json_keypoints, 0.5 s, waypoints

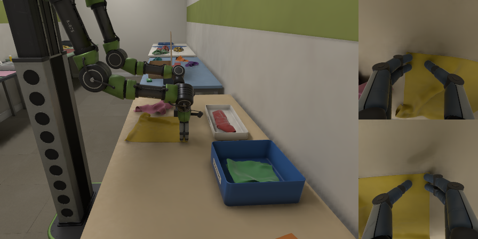R 510 -129 20, 0 0 -100, -5 -100 0, 24, tips 0 -21 146, 12 19 147, -12 20 147. L 507 130 20, 0 0 -100, 13 -99 0, 24, tips 0 21 146, 12 -20 147, -12 -20 147. Base. Camera 442 -1074 524, 5 91 -40, 100 -5 0
{"right": {"points": [509.7, -129.3, 139.9, 511.2, -106.9, 20.0, 509.1, -150.6, 19.8], "thumb": [0.0, -21.2, 145.7], "index": [11.5, 19.4, 146.8], "middle": [-11.5, 20.0, 146.5]}, "left": {"points": [506.9, 130.8, 139.7, 509.6, 108.4, 19.8, 504.1, 152.2, 19.7], "thumb": [0.0, 21.3, 145.9], "index": [11.5, -20.0, 146.9], "middle": [-11.5, -20.1, 146.9]}, "base": [0.0, 0.0, 0.000]}

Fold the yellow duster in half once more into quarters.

{"right": {"points": [510.1, -129.1, 135.9, 511.5, -106.5, 16.0, 509.4, -150.7, 15.8], "thumb": [0.0, -21.1, 145.9], "index": [11.5, 19.8, 146.9], "middle": [-11.5, 20.3, 147.2]}, "left": {"points": [506.4, 130.6, 135.0, 509.2, 108.1, 15.1, 503.6, 152.3, 14.9], "thumb": [0.0, 21.2, 145.9], "index": [11.5, -20.6, 147.0], "middle": [-11.5, -20.0, 147.1]}, "base": [-0.1, 0.2, 0.000]}
